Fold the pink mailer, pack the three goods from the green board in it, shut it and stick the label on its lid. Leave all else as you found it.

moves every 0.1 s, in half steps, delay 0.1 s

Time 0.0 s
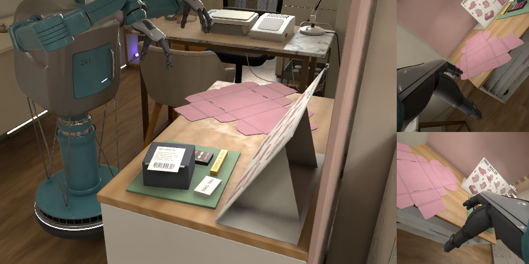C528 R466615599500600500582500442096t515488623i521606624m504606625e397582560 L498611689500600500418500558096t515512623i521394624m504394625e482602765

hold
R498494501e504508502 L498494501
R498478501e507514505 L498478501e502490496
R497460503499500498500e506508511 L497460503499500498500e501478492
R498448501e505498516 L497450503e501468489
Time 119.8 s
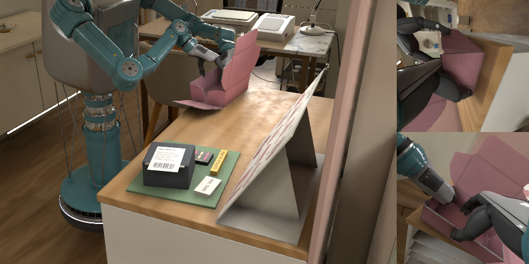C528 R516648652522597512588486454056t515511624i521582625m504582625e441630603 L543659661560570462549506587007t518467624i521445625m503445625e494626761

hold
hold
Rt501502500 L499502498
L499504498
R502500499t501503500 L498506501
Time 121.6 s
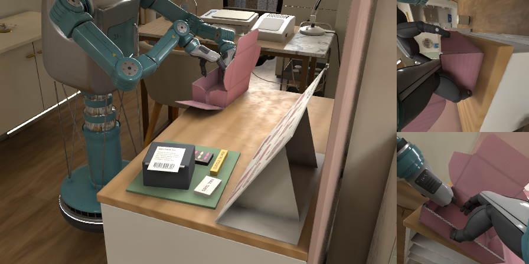C528 R518648651522597513588486455057t515510624i521582625m504582625e441629603 L543659661560570462549506587007t517467624i521446625m504445625e494626761

R506502498 L498522501498502494500i499503499m501501500
R506502498 L497524503496500493500
R507502496t501508499 L497528503496502493500t499494499
L497530503496502493500i500502499
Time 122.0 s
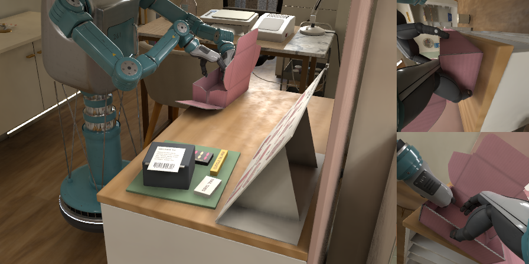C528 R518648651522597513588486455055t515511625i521582625m504582625e441629603 L543659661561569461548506587007t517468625i521447625m504445625e493627761

hold
hold
L497532503495504491500
L497534503493504488500
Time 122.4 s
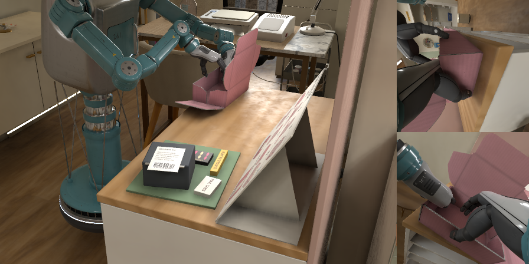C528 R518648651522597513588486455056t515511624i521582625m504582625e441629603 L543659661561569461548506587007t516468625i521447625m504446625e493627761

L497538503494502487500
L497542503494502487500
Rt501509500 L495546504493504485500t499494498
L495548504
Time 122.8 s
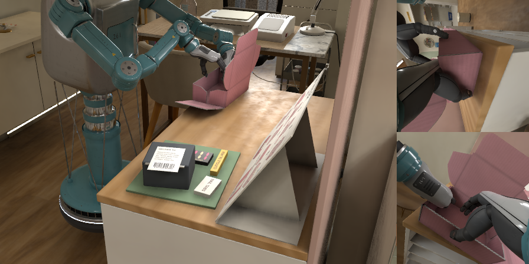C528 R518648651522597513588486455055t515512624i521582625m504582625e441629603 L543659660562568461548507588007t516468625i521447625m505446625e493627761

L495550504495504484500
hold
hold
R494498505t500505500i500497500m500497500 L497534503496504488500t499495499
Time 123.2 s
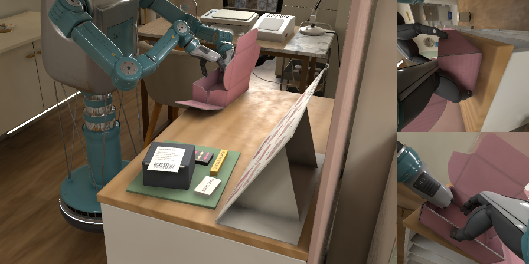C528 R518648651522597513588486455055t515512625i521582625m504582625e441629603 L543659660563567461547506588007t516468625i521447625m505446625e492628762

R479490509t500502500i500495500m500495500 L498520501496502493500t500498500i500501500
R474462506t500499500i500495500m500495500e505490493 L500504500495502494500t501501500i500499500m500499500
R475436497503500500500t500497500i500495500m500495500e513476487 L500490500496500495500t501501500m500498500
R475436476508498501500i500495500m500495500 L500488500504498507500t501502500i500498500m500498500
